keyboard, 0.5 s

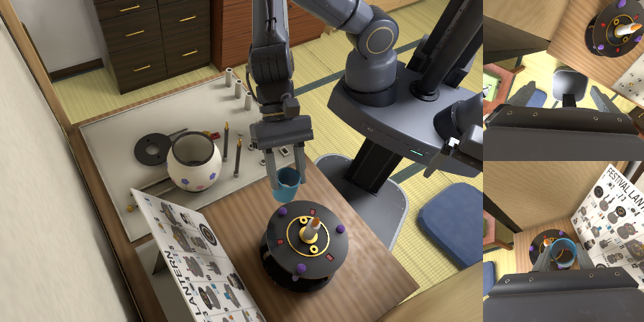R 130 570 365, 21 70 -69, -96 0 -29, 46. L 444 522 334, 0 100 0, -83 0 55, 110. Base. Camera 861, 5 81 58, 100 -7 0

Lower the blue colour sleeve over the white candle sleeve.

R> d65 f6 s39 q14 x10
